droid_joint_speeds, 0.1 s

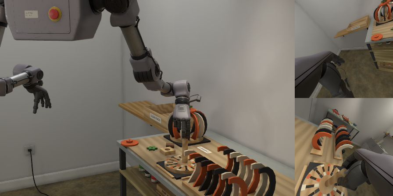R joints 29 6 41 -6 -106 162, 415 -390 175, 0 0 -100, -97 -23 0, 19, tips 15 30 125, 22 64 126, 5 63 125, -12 43 55, -28 40 51. L joints -20 14 117 8 -59 7, 372 324 259, 0 0 -100, -100 0 0, 96, tips 15 12 123, 26 -105 124, 5 -106 125, -16 -106 122, -40 -102 103. Torso joints 789. Base. Camera -1172 -693 697, 93 28 -21, 29 -96 0

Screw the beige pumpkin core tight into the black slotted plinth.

[-0.38, -0.18, 0.47, -0.80, 0.22, -1.09, 0.79, 0.000, 0.000, 0.000, 0.000, 0.000, 0.000, 0.000, 0.011, -0.010, 0.000, 0.000, 0.000, 0.000, 0.000, 0.000, -0.01, 0.01, 0.00, 0.00, 0.00, 0.00, 0.00, 0.000, 0.000, 0.000, 0.000, 0.000, 0.000, 0.000, 0.000, 0.000, 0.000, 0.000, 0.000, 0.000, 0.000, 0.000, 0.000, 0.000, 0.000, 0.00]
